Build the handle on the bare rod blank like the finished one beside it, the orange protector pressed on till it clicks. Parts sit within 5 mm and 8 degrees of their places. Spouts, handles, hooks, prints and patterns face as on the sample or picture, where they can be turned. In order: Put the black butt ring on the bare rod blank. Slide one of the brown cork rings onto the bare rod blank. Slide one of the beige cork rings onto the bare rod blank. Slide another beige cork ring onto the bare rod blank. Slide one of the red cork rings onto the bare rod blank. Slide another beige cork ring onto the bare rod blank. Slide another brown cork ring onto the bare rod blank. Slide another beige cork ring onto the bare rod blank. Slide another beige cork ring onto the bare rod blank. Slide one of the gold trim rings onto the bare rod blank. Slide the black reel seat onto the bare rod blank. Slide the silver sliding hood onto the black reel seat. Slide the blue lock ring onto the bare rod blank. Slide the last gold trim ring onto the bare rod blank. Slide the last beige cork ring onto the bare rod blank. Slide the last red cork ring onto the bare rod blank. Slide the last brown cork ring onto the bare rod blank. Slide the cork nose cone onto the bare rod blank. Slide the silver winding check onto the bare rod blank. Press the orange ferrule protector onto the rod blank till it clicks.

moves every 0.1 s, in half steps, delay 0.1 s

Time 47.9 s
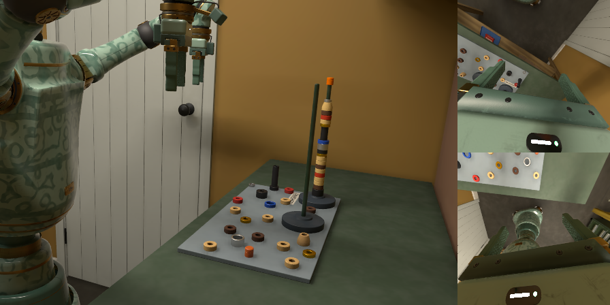C514 R470518466500600501497501400110e423481414 L473524578501600500502500600110e425489628

hold
B501496497
B503486491
R499500496 L499498496 B505473482
B507459473
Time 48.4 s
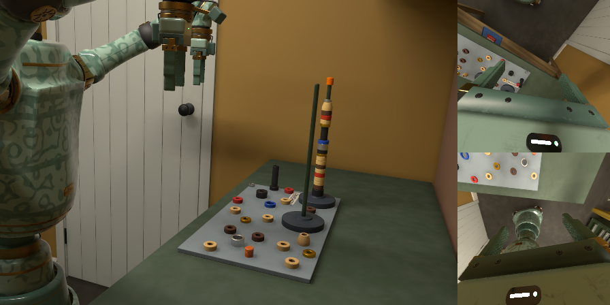C514 R470518462500600500496500400110e423481411 L475524573501600499504501600110e427489625

L499498490 B509448465
B511441460
B511438458
B511439459
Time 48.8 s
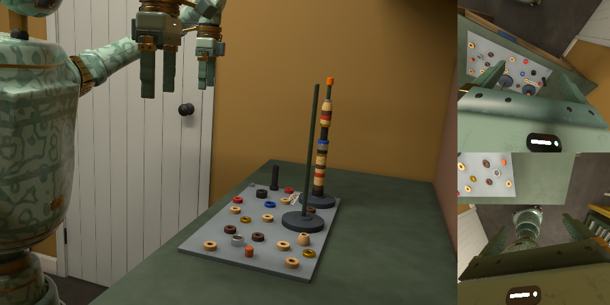C514 R466518427500600501485501401110e415481385 L483524537501600500514500599110e439489597

B510442461
B509448465
B507458472
B505472480
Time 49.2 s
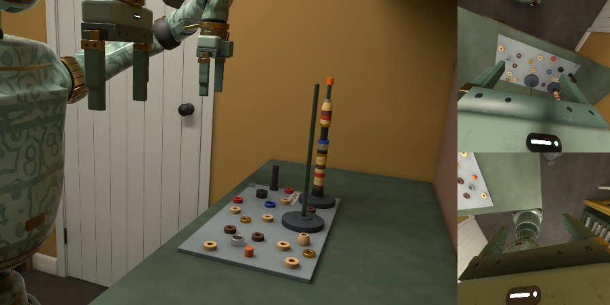C514 R459518392500600501475501403110e403481355 L487524500500600500525500597110e451489563

B503486490
hold
hold
hold
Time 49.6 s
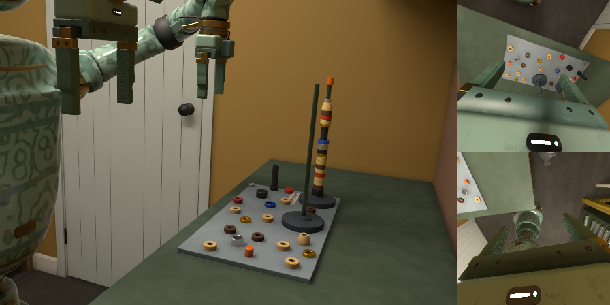C514 R456518384500600501472501404110e398481346 L488524491501600500527500596110e454489552

hold
L505510509501516502460
L513526525501534504460
L522540542504552507460
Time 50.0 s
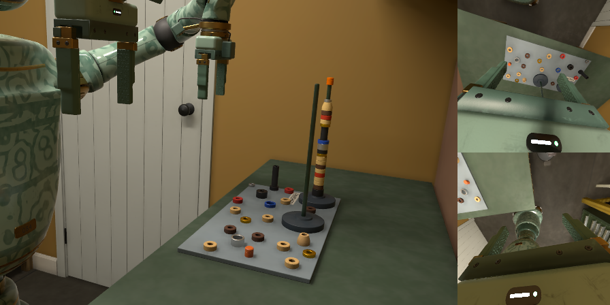C514 R456518384500600501472501404110e398481346 L488525493500600500535500594087e454489552

L529548549506562510479
L531552549509566511500
L531552549511568509500e508530506
L531552549512570508500e504518505
